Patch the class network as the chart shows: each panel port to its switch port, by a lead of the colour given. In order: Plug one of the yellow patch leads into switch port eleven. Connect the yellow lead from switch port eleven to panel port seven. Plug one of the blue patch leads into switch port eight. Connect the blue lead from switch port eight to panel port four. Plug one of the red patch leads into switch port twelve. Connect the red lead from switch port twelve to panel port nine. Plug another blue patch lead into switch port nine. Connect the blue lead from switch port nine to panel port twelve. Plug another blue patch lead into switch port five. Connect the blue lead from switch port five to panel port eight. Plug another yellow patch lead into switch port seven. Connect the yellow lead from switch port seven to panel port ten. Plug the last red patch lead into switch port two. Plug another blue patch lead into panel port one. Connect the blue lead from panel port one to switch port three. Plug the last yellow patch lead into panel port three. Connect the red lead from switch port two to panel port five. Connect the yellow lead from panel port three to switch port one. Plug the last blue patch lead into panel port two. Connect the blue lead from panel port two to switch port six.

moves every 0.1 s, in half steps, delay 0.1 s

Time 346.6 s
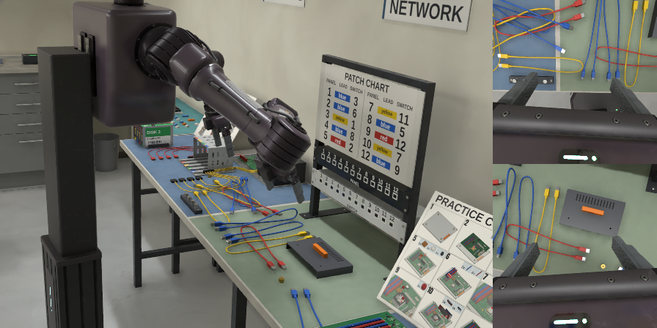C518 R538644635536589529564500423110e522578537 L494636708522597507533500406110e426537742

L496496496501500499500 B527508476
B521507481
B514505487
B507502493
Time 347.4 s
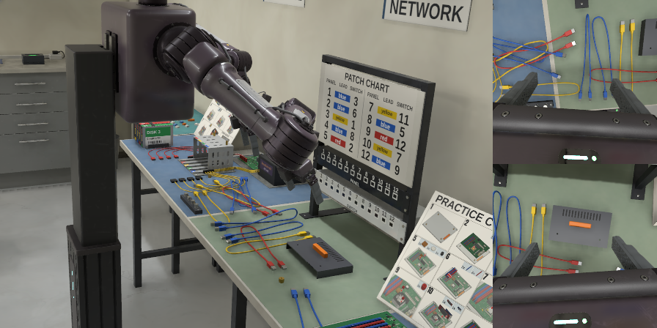C518 R548644634538588527558500418110e524578538 L510636710524597506526500403110e442537749

hold
R506520529500504500460
R510540558500506500460
R510550575501508499460
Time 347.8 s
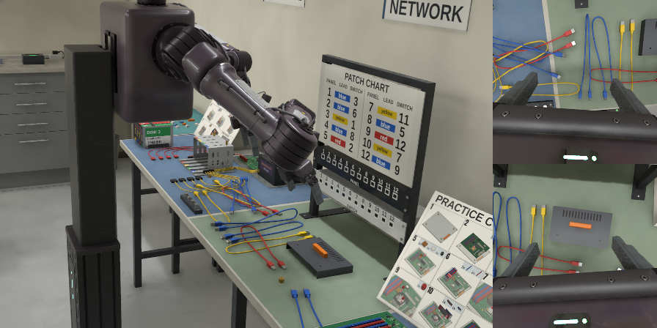C518 R549647639539588526556500417110e525583545 L510636710523597506526500403110e442537749

R514554583501508499500
R512558587501508499500
R515558587501510499460e507522593
R517558583501510499460
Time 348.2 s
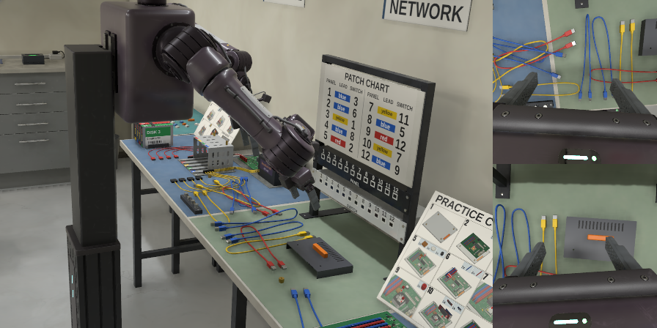C518 R553660657541588523550500414076e526590564 L510636711524597506526500403110e442537749

R515560576503508497460
R511564556503504497469
R509562532501502499500
R508550512
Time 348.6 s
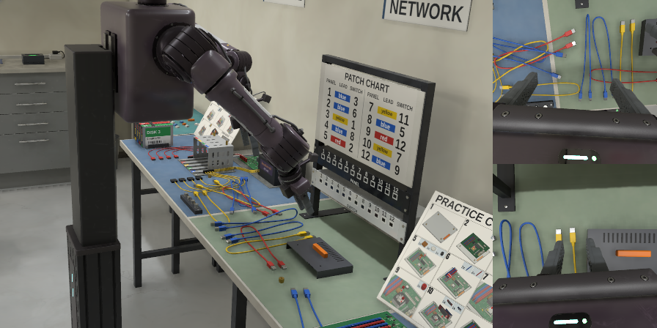C518 R556674672543588522546500411023e524593580 L510636711524597506526500403110e442537749

R504534501
R501516499
R500504497
hold
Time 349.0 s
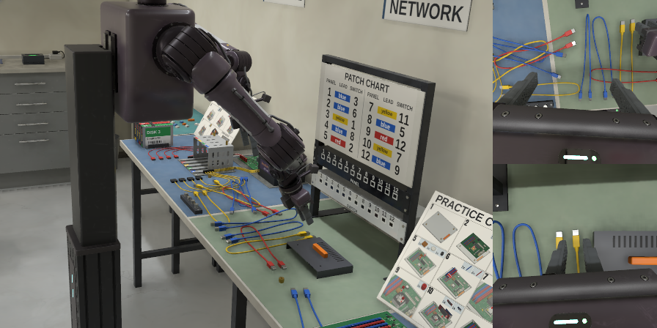C518 R557681674543588522545500411023e524594582 L510636711524597506526500403110e442537749

hold
R501524499497500497500
R506550500493502496500e489504544
R504554501494502497500e485504549
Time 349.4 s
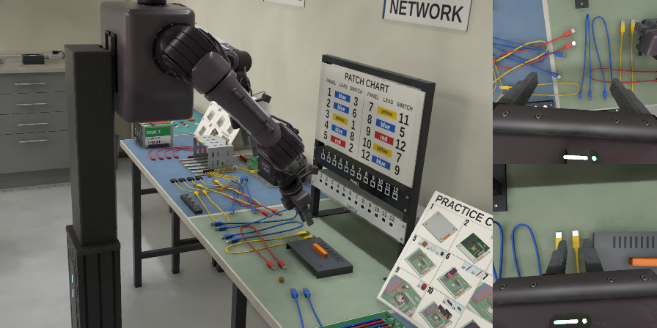C518 R557685673544588520545498411023e522594586 L510636710524597506526500403110e442537749

R504546501497500497500
R503538497499500499500
R501524496
R500510497
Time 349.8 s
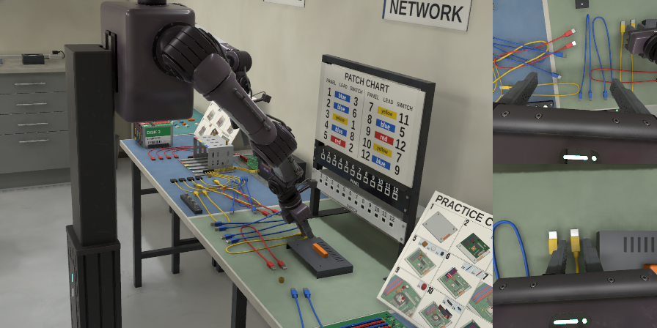C518 R559695674545587517545495411023e519595592 L510636711524597506526500403110e442537749

hold
R497500497
R497500497500500500477
hold
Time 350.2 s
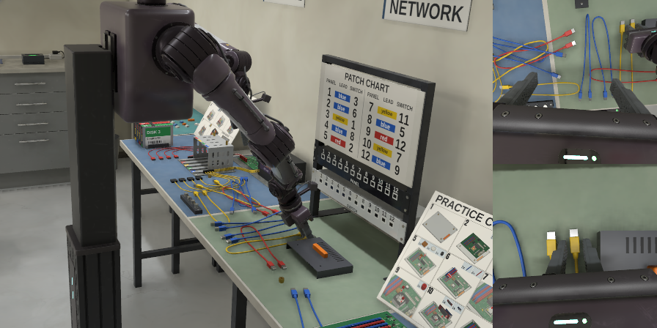C518 R559696674545587518545495411023e519596592 L510636711524597506526500403110e442537749

hold
hold
hold
hold
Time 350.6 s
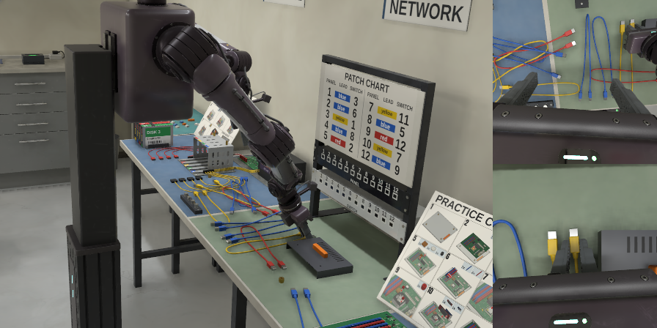C518 R559696674545587518545495411013e519596593 L510636711524597506526500403110e442537749

hold
hold
R497476494
R495450490
R501434482
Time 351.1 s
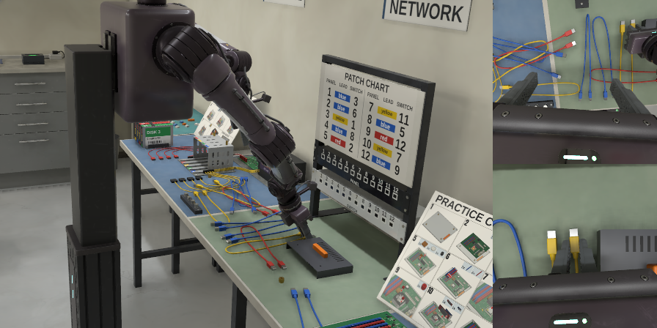C518 R558692674545587518545495411013e521595588 L510636711524597506526500403110e442537749

R506434467e526484451
R519438447501502501500e527480438
R532444429e522478425
R539448419503502503500e518476419
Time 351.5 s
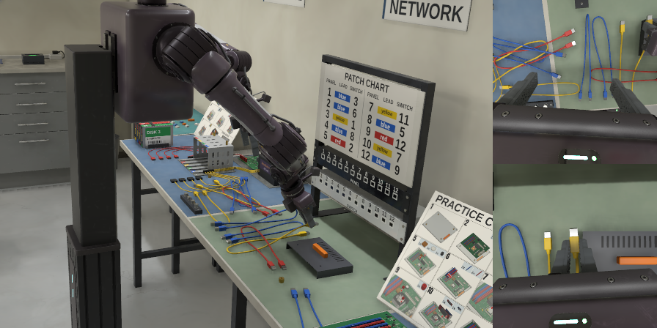C518 R561679665545587518544496410013e526591573 L510636711524597506526500403110e442537749

R540448415504504501500e512474419
R540448415504504501500e509470422
R540450415e505466426
R541448416501502501500e503464432
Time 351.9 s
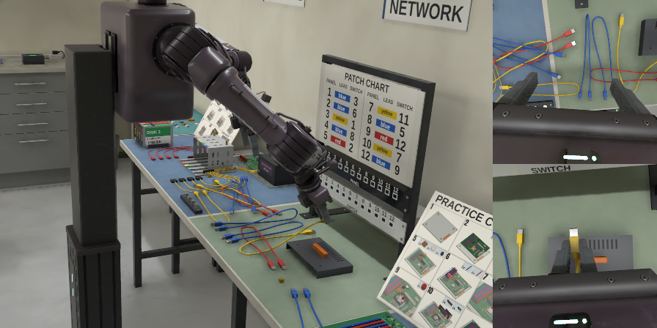C518 R570667646544587520542499409013e528584555 L510636710523597506526500403110e442537749

R542448419501502501500e500462438
R545450427e501464449
R547456434e500468462
R548480457e504480484
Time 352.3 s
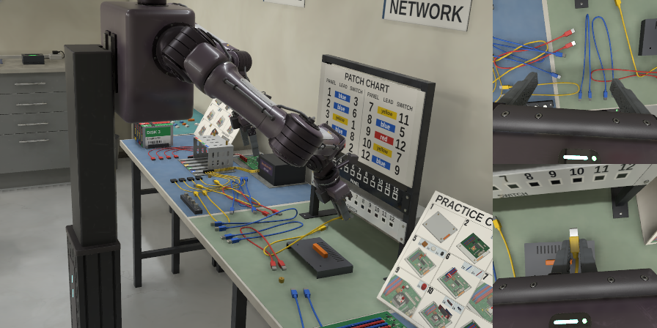C518 R580656629544587520541500409013e528576542 L510636710523597506526500403110e442537749

R547504481
R544522502500500500500
R540528515
R535520515
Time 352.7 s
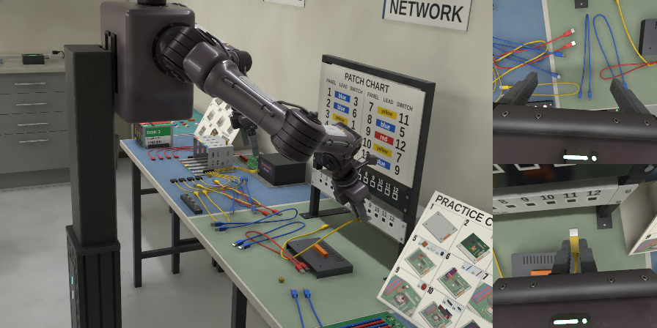C518 R591658626544588520541500409013e530577546 L510636710523597506526500403110e442537749

R527506511
R517500508
R509498505
hold
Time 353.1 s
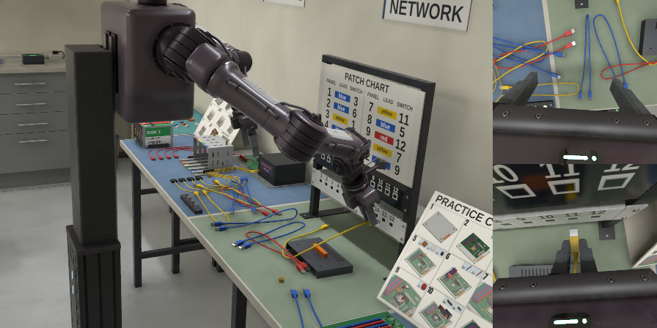C518 R597661629544588520541500409013e531577550 L510636710523597506526500403110e442537749

hold
hold
hold
hold
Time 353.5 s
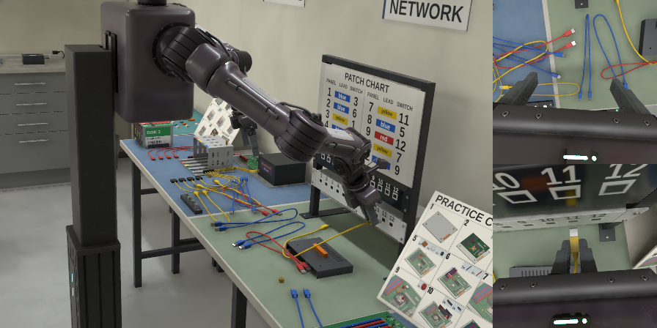C518 R597660629544588520541500409013e531577550 L510636710524597506526500403110e442537749

hold
R501498499499500501500
R504496501
R507496504
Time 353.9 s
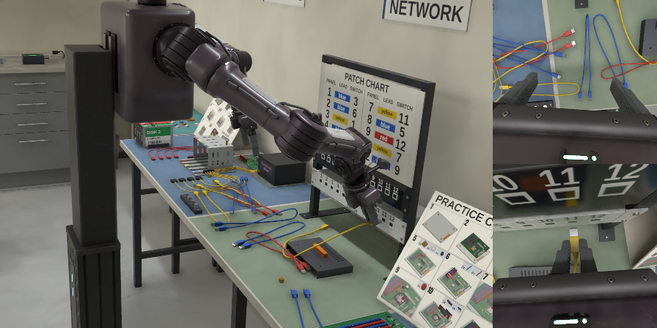C518 R598660629543588519541500409013e531577551 L510636710524597506526500403110e442537749

R510496507
R512496505
R513496504
R511500502
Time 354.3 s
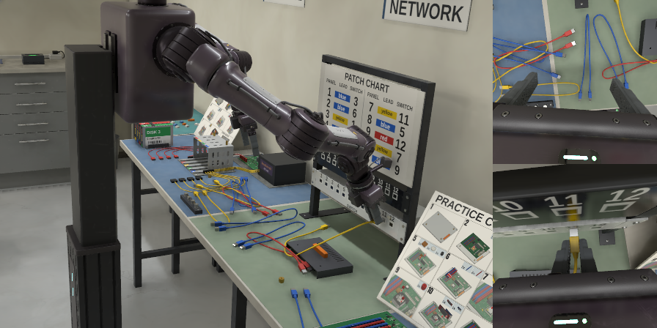C518 R600660631543588519541500409013e532577553 L510636710524597506526500403110e442537749

R512500505
R509500502500500500500
hold
hold
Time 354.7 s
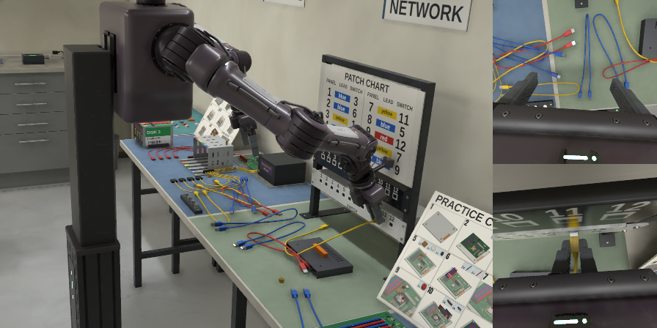C518 R601660631542588519542500409013e533578555 L510636710524597506526500403110e442537749

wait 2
R513498504
R520496508501502496500
R526494510504502493500
R527492511
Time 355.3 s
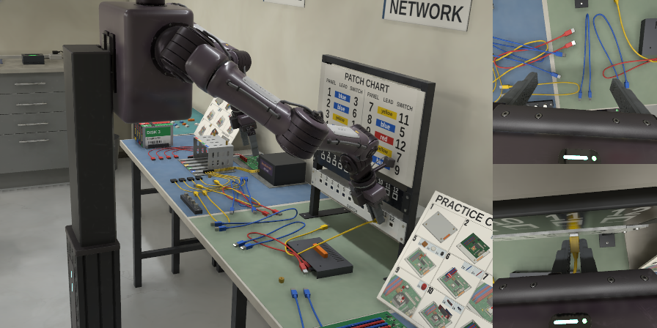C518 R602660632543588519541500409013e533578556 L510636710524597506526500403110e442537749

R526490510
R524492509
R516494506
R507496501503502497500
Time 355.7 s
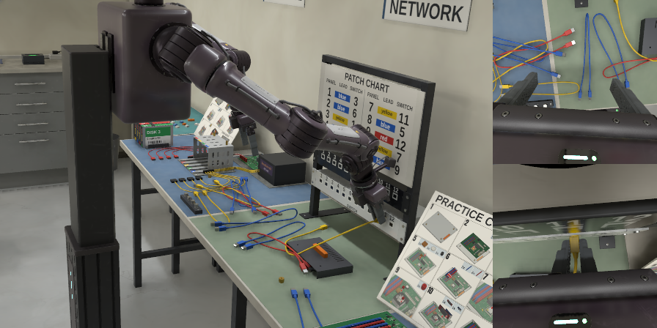C518 R602660632543588519542500409013e533578556 L510636710524597506526500403110e442537749

R500498497501500499500
R494500497501500499500
R494500497
R494500497500500500500
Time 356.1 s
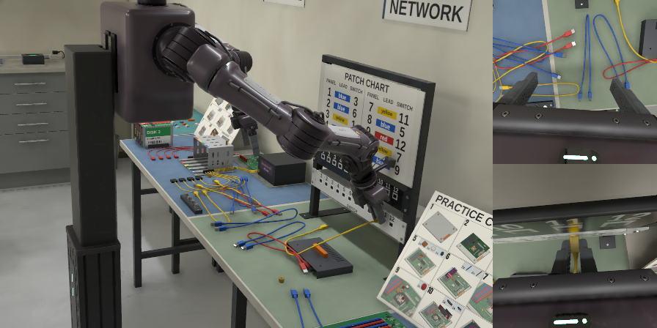C518 R602660632543588520541500409013e533578555 L511636711523597506526500403110e442537749

hold
hold
R494500497500500500510
hold
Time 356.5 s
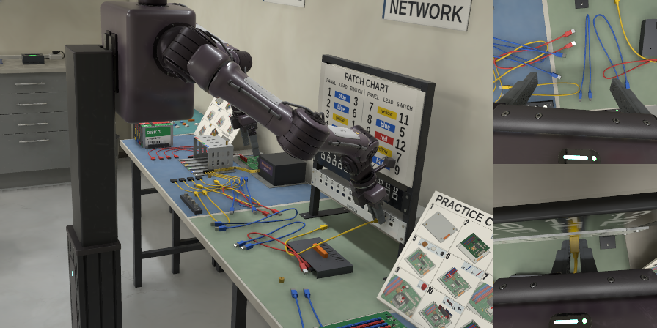C518 R602660632543588520541500409013e533578554 L511636711523597506526500403110e442537749

hold
hold
R497496497
R487484494
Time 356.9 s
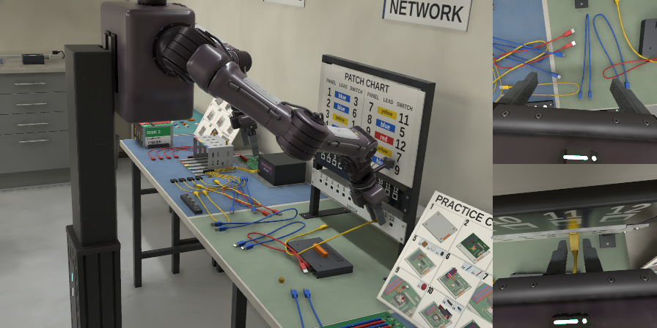C518 R601660631543588520541500409023e532578554 L510636710524597506526500403110e442537749

R471470487e500486479
R455460481
R445452474
R432450471
